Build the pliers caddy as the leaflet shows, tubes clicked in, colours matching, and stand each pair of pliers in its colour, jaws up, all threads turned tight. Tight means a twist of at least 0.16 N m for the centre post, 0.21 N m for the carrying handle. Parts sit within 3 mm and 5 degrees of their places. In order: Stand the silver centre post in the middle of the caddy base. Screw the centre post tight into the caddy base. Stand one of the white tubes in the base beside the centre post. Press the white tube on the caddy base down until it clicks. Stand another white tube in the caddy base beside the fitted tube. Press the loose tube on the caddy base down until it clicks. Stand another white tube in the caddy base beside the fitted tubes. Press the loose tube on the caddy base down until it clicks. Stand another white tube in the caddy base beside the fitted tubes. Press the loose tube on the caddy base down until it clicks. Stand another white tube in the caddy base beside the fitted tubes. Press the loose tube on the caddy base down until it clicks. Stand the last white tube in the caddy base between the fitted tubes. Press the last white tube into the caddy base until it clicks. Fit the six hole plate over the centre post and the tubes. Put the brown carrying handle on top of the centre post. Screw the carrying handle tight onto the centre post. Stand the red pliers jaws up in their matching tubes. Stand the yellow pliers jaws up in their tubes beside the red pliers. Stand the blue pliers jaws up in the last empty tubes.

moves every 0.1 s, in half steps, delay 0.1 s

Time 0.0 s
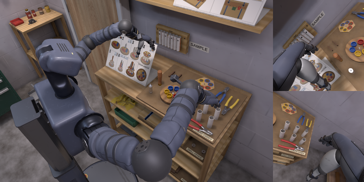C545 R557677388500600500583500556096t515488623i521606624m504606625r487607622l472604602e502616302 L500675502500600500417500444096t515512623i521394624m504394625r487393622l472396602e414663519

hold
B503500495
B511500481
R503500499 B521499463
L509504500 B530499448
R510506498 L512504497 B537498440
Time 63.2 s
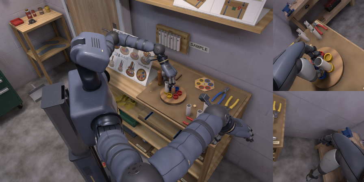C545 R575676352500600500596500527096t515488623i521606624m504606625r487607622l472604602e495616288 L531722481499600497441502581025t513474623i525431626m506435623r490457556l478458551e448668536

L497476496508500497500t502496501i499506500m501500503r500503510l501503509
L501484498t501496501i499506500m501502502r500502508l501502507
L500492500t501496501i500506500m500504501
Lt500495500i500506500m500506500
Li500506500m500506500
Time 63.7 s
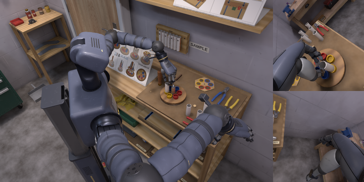C545 R575677352500600500596500527096t515488623i521606624m504606625r487607622l472604602e496616288 L531719481500600500441500581022t515472625i524435626m506435626r490460566l479461559e448666536

Lt500495500i500506500m500506500
Lt500496500i500506500m500506500
L500502500t500496500i500506500m500506500
L500504500t500495500i500507500m500506500
L500504500t500495500m500505499
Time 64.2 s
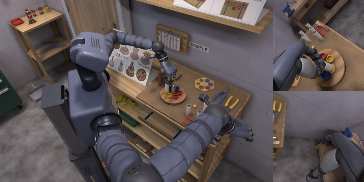C545 R575677352500600500596500527096t515488623i521606624m504606625r487607622l472604602e496616288 L531719481500600500441500581005t515465624i524445626m507445626r490460566l479461560e448666536

L500506500t500495500
L500512500t500495500
L498518499t500498499i499502499m500501500
L498526499t501493498i499504499m499504499r500500499l500500499
L500532500t502488496i498505498m499506498r500500497l501500497
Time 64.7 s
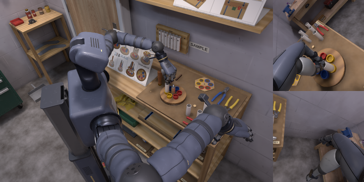C545 R575676351500600500596500527096t515488623i521606624m504606625r487607622l472604602e496616288 L530719481501600500441500581000t514460624i523451625m506450625r490460566l479461559e448667536

L502540501t502485494i498506497m499507496
L502546501t502486495r500500497l501499497
L503546499m500505497r500500497l501500497
Ll500500498
Lr500500497l500500498
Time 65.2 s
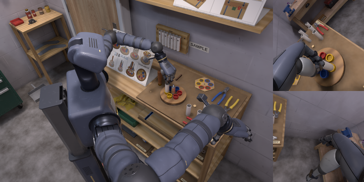C545 R574676351500600500596500527096t515488623i521606624m504606625r487607622l472604602e496616288 L530720481502600501441500580000t514459623i523452624m506451624r490460561l479461555e448667536

R510504502 L504544497l500500498
L503542499r500499497l500499498
L503532499l500499498
L503520499e503498499
R509502504 L503506499t502492497i500501499m499501498r500500501l501500501
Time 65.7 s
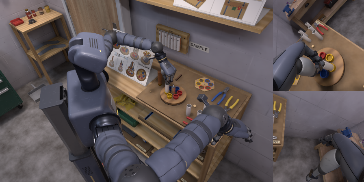C545 R575676351500600500596500527096t515488623i521606624m504606625r487607622l472604602e495616288 L531720481500600501441499581000t514459624i523452624m506451624r490459557l478460552e448667536

L504492497t501502499i501493500m500493500r500500504l500500503
L505472494498498499500t500508501i502487502m500488501r500501508l500501507
L509456485498494499500t500506501i501493501m500493501
L519462465498488499500t500512501i500489500m500489501
L534478445500482500500t500516500i499486499m500485500r500500502
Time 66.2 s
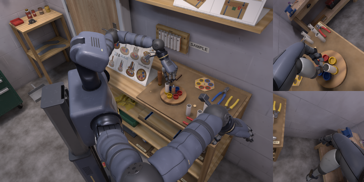C545 R575676351500600500596500527096t515488623i521606624m504606625r487607622l472604602e496616288 L533713477500600500437500578011t515466624i524440625m506440625r490460565l478461559e451664536

L548494430500476500500e566484482
L557504421500472500500i500492500e577486477
L557508416501470498500e586490467
L556508414501468498500e589490460
L555508415500468500500e587490455
